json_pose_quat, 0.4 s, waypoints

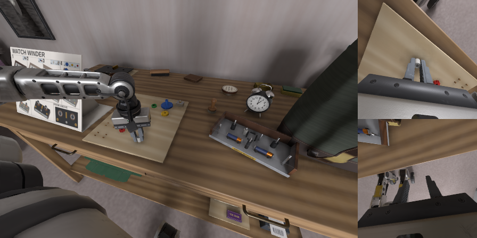R 329 -291 946, 0 0 -100, 16 -99 0, 44. L 326 316 807, 0 0 -100, -56 83 0, 13. Base. Head 27 41. Camera 115 38 1173, 67 34 -66, 45 -89 0
{"right": {"position": [0.329, -0.291, 0.946], "rotation": [0.000, -0.997, -0.080, 0.002], "gripper": 0.044}, "left": {"position": [0.326, 0.316, 0.807], "rotation": [0.002, 0.294, -0.956, -0.001], "gripper": 0.013}, "base": [0.000, 0.000, 0.000], "head": [0.471, 0.715]}

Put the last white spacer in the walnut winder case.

{"left": {"position": [0.326, 0.316, 0.822], "gripper": 0.009}, "head": [0.469, 0.715]}
